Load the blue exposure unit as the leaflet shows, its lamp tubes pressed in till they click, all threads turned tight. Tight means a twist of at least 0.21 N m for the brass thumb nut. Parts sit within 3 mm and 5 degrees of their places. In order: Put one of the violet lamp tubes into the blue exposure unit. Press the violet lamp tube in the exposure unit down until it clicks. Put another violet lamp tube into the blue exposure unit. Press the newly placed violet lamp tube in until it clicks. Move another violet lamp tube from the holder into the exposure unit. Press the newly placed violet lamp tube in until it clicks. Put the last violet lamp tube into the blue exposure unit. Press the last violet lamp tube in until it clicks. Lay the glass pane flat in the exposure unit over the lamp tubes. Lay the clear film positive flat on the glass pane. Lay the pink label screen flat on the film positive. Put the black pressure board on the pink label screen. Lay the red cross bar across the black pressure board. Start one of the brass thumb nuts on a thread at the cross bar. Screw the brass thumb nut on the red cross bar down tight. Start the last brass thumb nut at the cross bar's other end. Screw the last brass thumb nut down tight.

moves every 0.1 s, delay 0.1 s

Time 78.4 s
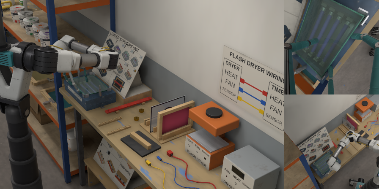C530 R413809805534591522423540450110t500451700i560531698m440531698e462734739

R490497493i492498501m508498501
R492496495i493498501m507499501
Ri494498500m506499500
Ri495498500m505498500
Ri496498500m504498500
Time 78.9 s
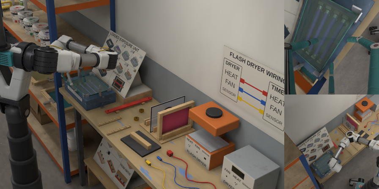C530 R410809803534592522423540450093t500451700i548527700m453527700e461734740

Ri497498500
Ri498499500
R499491499t500506500i496498500m504498500
R499477499t500511500i492495500m509495500e503487502
R503459497501501500500t500512500i490494500m510494500e509478500
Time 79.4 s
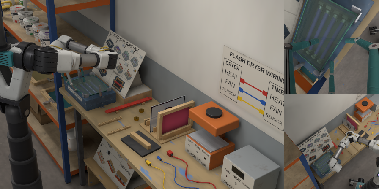C530 R410808803534592522423540450082t500454700i542524700m458524700e461734740

R509445492501502501500t500512500i489494500m511494500
R521442484502505503500t500512500i489494500m511494500
R534447475503509505500t500512500i489494500m511494500
R545458468505514508500t500512500i489494500m511494500
R553469462506517510500t500505500i491495500m505497500
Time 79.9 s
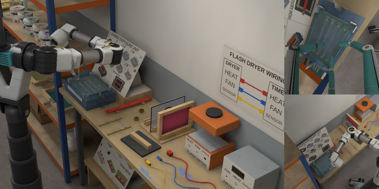C530 R417788798532592523419539456041t500475700i524514700m476514700e468725736

R556478460506519512500t500504500i495497500m505497500
R558484458506520512500t500504499i496498499m505497499
R558487458505521513500t500512497i488493496m514492496e539489414
R559488458505521513500t500502499i497498499m503498499
R558488459505521513500t500496501i503501501m497501501
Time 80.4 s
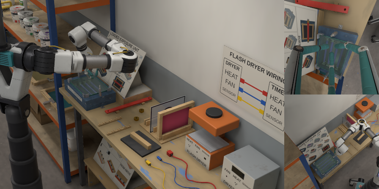C530 R439781783522595524405527482013t500487698i511507697m489506698e486721708

R559488459505521513500
R559488460504522513500m497502501
R560490460503522513500
R561491461503521513500
R562492462503521513500
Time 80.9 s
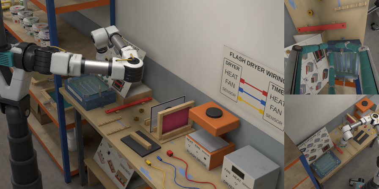C530 R463777767511596524401509512025t500481699i517509699m484509699e494715674

R563493464503521513500
R564494465502522513500
R564495467501522513500
R565496467501522513500
R565496468501521513500
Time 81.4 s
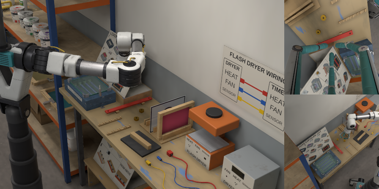C530 R488775754501597525409490540025t500481699i517509699m484510699e491706648

R566497468500521513500
R566497468500521513500
R566498468499521513500
R565498468499521513500
R565499467498521513500
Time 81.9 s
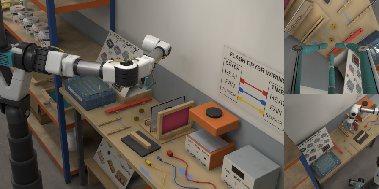C530 R513775741490596526427475564025t500481699i517509699m484510699e488702639

R564501468498518511500
R563505469498515509500
R554511473499510506500
R541519479499506503500
R525520486
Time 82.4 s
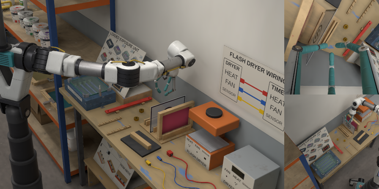C530 R540778729481594527448467579025t500481699i517509699m484509699e490705645

R511514492
hold
hold
hold
hold
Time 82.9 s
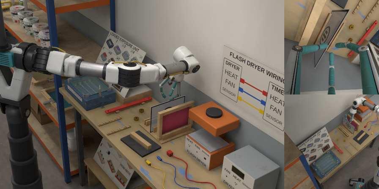C530 R543782727482595527448468579025t500481699i517509699m484510699e490706646

hold
hold
R498498500
R498497501
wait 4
R497506499501501500500
R497514498
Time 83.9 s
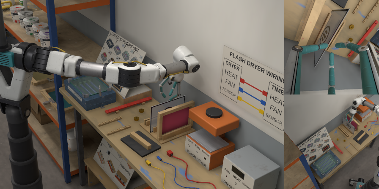C530 R543782728482595527448468579025t500481699i517509699m484510699e490706646

R497521498
R498523499
R498522499
R499519498
R500513496
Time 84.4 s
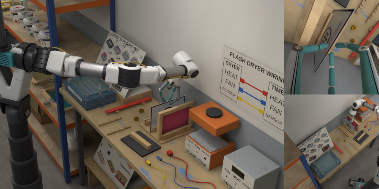C530 R543789727482594527449467579025t500481699i517509699m484510699e490707646

R502507494
R501503494
hold
R499499498
hold
